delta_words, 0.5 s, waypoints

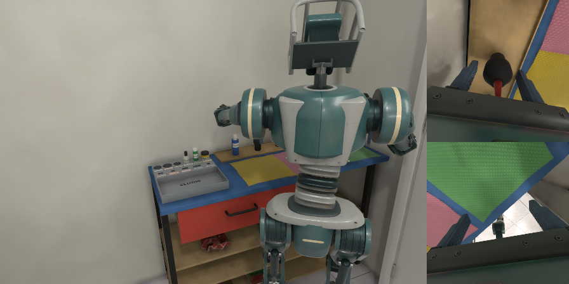R 672 582 1348, 0 100 0, 96 0 -27, 110. L 212 614 1525, 0 100 0, 31 0 -95, 72. Base. Camera 685, -2 37 93, 100 6 0

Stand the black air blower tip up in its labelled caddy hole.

R right 0 tipaway 0 L up 1 tipaway 0 close 6 B500500500
